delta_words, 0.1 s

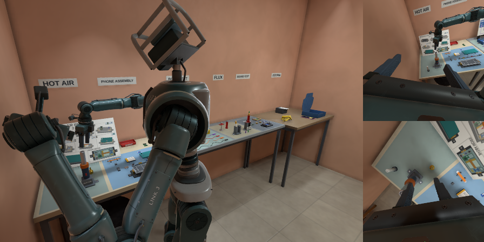R -550 414 927, -16 99 -1, -1 1 100, 52. L -387 167 475, -54 25 81, 81 42 40, 110. Base. Camera 637, 0 29 96, 100 0 0

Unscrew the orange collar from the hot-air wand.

R right 6 up 20 near 20 tipnear 3 cw 23 tipright 3 L right 0 B500500500
